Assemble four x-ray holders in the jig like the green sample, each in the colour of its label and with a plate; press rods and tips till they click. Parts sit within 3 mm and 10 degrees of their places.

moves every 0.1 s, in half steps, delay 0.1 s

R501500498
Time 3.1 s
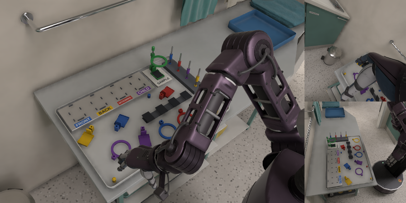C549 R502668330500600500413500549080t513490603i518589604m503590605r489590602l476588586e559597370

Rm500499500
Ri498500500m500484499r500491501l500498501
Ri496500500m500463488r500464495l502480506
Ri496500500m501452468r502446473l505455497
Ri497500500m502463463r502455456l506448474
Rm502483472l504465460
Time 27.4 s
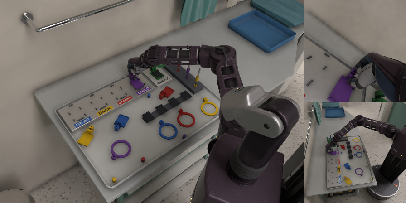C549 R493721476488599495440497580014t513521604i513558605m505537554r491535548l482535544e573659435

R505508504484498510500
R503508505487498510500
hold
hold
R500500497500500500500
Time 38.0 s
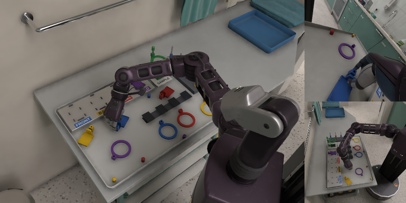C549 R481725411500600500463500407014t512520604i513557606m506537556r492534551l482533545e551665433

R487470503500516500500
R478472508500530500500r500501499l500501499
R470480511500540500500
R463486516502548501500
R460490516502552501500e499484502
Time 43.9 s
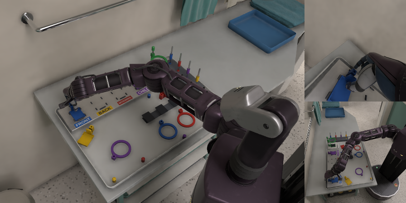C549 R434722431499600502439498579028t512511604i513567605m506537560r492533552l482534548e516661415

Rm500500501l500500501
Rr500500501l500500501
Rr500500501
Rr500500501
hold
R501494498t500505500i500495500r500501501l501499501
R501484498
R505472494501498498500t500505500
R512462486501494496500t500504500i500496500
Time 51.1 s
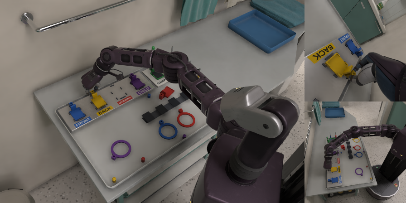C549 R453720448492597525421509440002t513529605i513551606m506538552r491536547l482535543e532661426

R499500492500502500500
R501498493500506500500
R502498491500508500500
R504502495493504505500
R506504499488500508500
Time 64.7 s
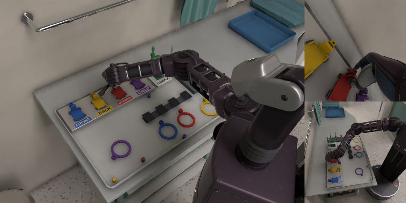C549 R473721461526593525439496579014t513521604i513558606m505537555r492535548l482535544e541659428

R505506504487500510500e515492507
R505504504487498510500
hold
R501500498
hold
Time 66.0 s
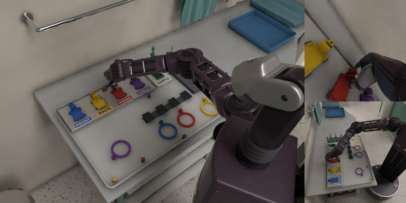C549 R474723462519597516439499579020t513517604i513562606m505537555r492535548l482535544e544658429

Rm500500505l500499503
Rm500500505r500500502
Rl500500501
Rr500500502l500500501
Rl500500501
Rr500500502l500500501
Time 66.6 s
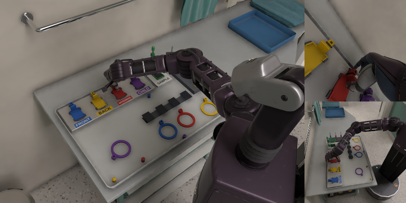C549 R474723462519597516439499579027t512512604i513567605m505537562r492534553l481533547e544658429

Rl500500501
R501498498r500500502l501500501
Rl501500501
hold
R501498498l500500501
hold
R503498497
Rl500499501
hold
R501498498
R501492498t500498501i500502500
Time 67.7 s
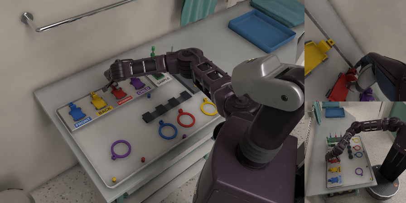C549 R474723462519597516439499579027t512512604i513567605m505537562r492534555l482533550e544658429

R501482498
R505472497499498502500t500498500i500501500
R511462493499492502500
R524462486497480500500
R539472478496466502500
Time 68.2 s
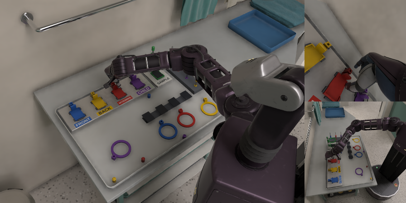C549 R475716461518597516436499577030t512510604i513569605m505537562r492534555l482532550e547656431

R553486471493456505500
R561496467493450505500
R564502467492448504500
R564506467492448504500
R564510467490446502500
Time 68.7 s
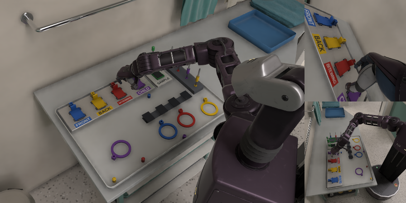C549 R489714454508598516410500544030t512510604i513569605m505537562r492534555l482532550e569650435

R564510467489446501500
R564512467489446501500
R561510467490448502500
R561510467492448501500
R562512469491446498500
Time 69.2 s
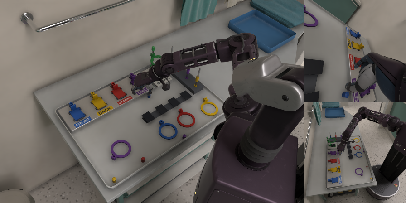C549 R506717445500599510400501497030t512510604i513569605m505537562r492534555l482532550e586644433

R560512469491446498500
R560512469490446497500
R557512469490448497500
R551514470491454498500
R540514476494464498500
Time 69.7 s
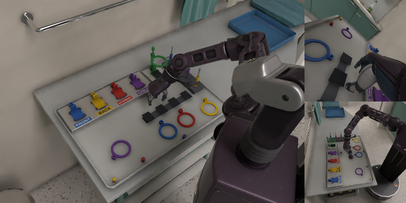C549 R521720437499600503413501451030t512510604i513569605m505537562r492534555l482532550e593640432

R526514485497478497500
R512510492497488497500
hold
hold
R498500499
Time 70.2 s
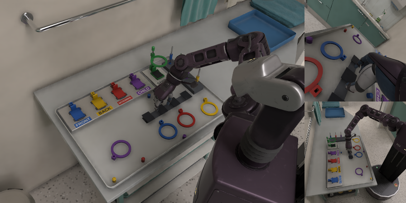C549 R526723435500600500421500439030t512510604i513569605m505537562r492534555l482532550e593641432

hold
R498506499
R499516502499498504500
R497522503
R499518502
R498512499
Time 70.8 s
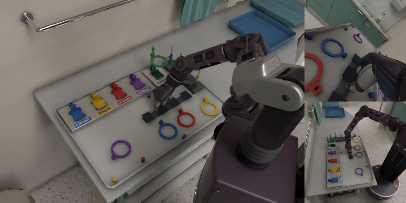C549 R526726435498600499421498438030t512510604i513569605m505537562r492534555l482532550e591642432

hold
hold
hold
Rt500506500i500495500
hold
Ri500495500
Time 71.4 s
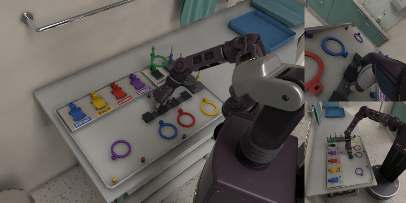C549 R526727435498600499421498438029t512510604i513568606m505537562r492534555l482532550e591643432

Rt500504500i500494500
Rt500504500i500494500
Ri500494500
Rt500502500i500497499l501500499
Rm500500499r500500499l501501498
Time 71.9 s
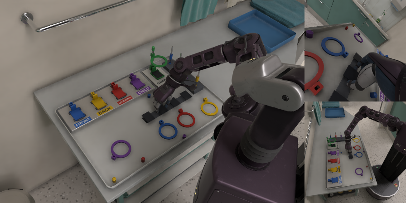C549 R526727435498600499421498438020t512516605i513561606m505537562r492534555l482532550e591643432

Rm500500498r500500498
R500500497
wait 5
R498500499
hold
hold
R498490499
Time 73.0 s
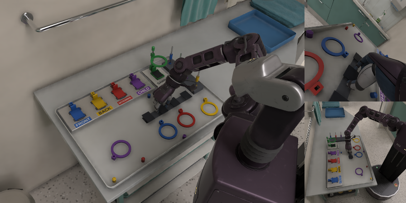C549 R526727435498600499421498438021t512515605i512561605m505537560r492534553l482533548e590643432

R494480498
R480472499503500500500
R459468500506500499500
R429472501506500502500
R405480502507500504500
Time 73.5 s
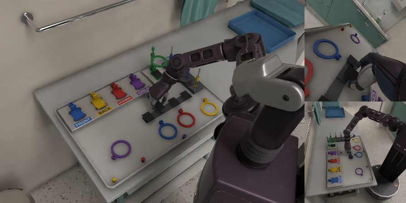C549 R520722436498600502421500438021t512515605i512561605m505537560r492534553l482533548e590642432

R390486505509500505500e426520514
R385486504511502506500e419518510
R384484505511500509500
R387486502509500508500
R385486504509500508500
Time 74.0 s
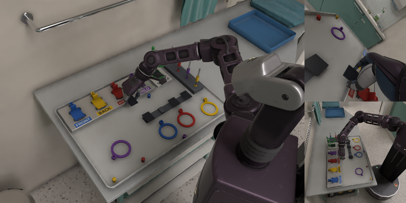C549 R491718437493599509421500438021t512515605i512561605m505537560r492534553l482533548e572648435

R388488503509500508500
R397492502509500508500
R408500501509498508500e419512479
R433516499
R460530498505498504500
